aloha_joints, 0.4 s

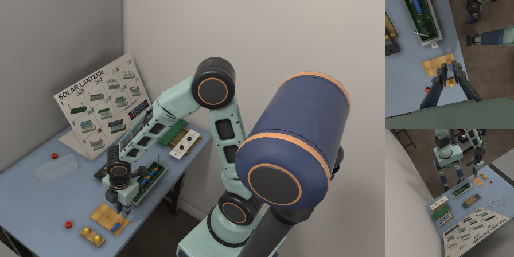R joints -8 22 27 130 -22 32 -48, 333 187 93, 1 -2 -100, -98 -18 0, 17. Torso joints 359. Base. Camera -92 490 1025, 41 -59 -70, -72 -68 15
[-0.143, 0.386, 0.478, 2.277, -0.378, 0.556, -0.831, 0.12, 0.359, 0.000, 0.000, 0.000]

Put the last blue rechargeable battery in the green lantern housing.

[-0.184, 0.457, 0.438, 2.274, -0.427, 0.486, -0.784, 0.12, 0.359, 0.000, 0.000, 0.000]
